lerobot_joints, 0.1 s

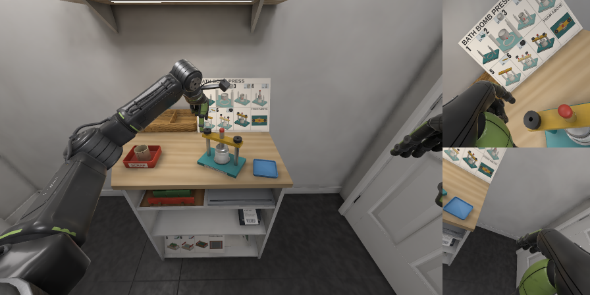R joints 119 61 -73 122 -88 100 -120, 391 -233 303, 0 0 -100, 100 0 0, 96, tips 15 -12 123, 21 106 124, 4 106 125, -13 107 122, -28 104 102. L joints 86 38 -59 80 53 -91 43, 626 263 195, 0 0 -100, -98 -21 0, 57, tips 15 3 124, 15 -96 125, 6 -43 74, -9 -40 66, -21 -39 59. Torso joints 364. Camera 107 26 497, 76 24 -60, 30 -95 0
{"right_j1.pos": 118.6, "right_j2.pos": 61.0, "right_j3.pos": -72.8, "right_j4.pos": 121.5, "right_j5.pos": -88.4, "right_j6.pos": 100.3, "right_j7.pos": -119.9, "right_grip.pos": 100, "right_thumb_x.pos": 15.0, "right_thumb_y.pos": -12.0, "right_thumb_z.pos": 123.1, "right_index_x.pos": 21.1, "right_index_y.pos": 105.6, "right_index_z.pos": 124.2, "right_middle_x.pos": 4.0, "right_middle_y.pos": 106.2, "right_middle_z.pos": 125.3, "right_ring_x.pos": -12.5, "right_ring_y.pos": 106.7, "right_ring_z.pos": 121.6, "right_little_x.pos": -28.1, "right_little_y.pos": 104.4, "right_little_z.pos": 102.2, "left_j1.pos": 85.6, "left_j2.pos": 38.5, "left_j3.pos": -59.2, "left_j4.pos": 79.8, "left_j5.pos": 53.1, "left_j6.pos": -91.1, "left_j7.pos": 43.4, "left_grip.pos": 59, "left_thumb_x.pos": 15.2, "left_thumb_y.pos": 2.5, "left_thumb_z.pos": 124.0, "left_index_x.pos": 14.9, "left_index_y.pos": -95.6, "left_index_z.pos": 125.2, "left_middle_x.pos": 6.3, "left_middle_y.pos": -43.1, "left_middle_z.pos": 73.9, "left_ring_x.pos": -9.5, "left_ring_y.pos": -40.4, "left_ring_z.pos": 66.1, "left_little_x.pos": -21.4, "left_little_y.pos": -38.7, "left_little_z.pos": 59.2, "t1.pos": 364.1}

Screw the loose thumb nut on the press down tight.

{"right_j1.pos": 118.6, "right_j2.pos": 61.0, "right_j3.pos": -72.8, "right_j4.pos": 121.6, "right_j5.pos": -88.3, "right_j6.pos": 100.4, "right_j7.pos": -119.8, "right_grip.pos": 100, "right_thumb_x.pos": 14.9, "right_thumb_y.pos": -11.9, "right_thumb_z.pos": 123.1, "right_index_x.pos": 21.1, "right_index_y.pos": 105.6, "right_index_z.pos": 124.3, "right_middle_x.pos": 3.9, "right_middle_y.pos": 106.2, "right_middle_z.pos": 125.3, "right_ring_x.pos": -12.6, "right_ring_y.pos": 106.7, "right_ring_z.pos": 121.6, "right_little_x.pos": -28.2, "right_little_y.pos": 104.3, "right_little_z.pos": 102.2, "left_j1.pos": 85.8, "left_j2.pos": 44.8, "left_j3.pos": -56.2, "left_j4.pos": 88.8, "left_j5.pos": 56.8, "left_j6.pos": -95.7, "left_j7.pos": 43.6, "left_grip.pos": 59, "left_thumb_x.pos": 15.3, "left_thumb_y.pos": 2.5, "left_thumb_z.pos": 124.1, "left_index_x.pos": 14.9, "left_index_y.pos": -96.5, "left_index_z.pos": 125.2, "left_middle_x.pos": 6.3, "left_middle_y.pos": -43.2, "left_middle_z.pos": 73.6, "left_ring_x.pos": -9.5, "left_ring_y.pos": -40.4, "left_ring_z.pos": 66.2, "left_little_x.pos": -21.0, "left_little_y.pos": -38.7, "left_little_z.pos": 59.0, "t1.pos": 364.1}
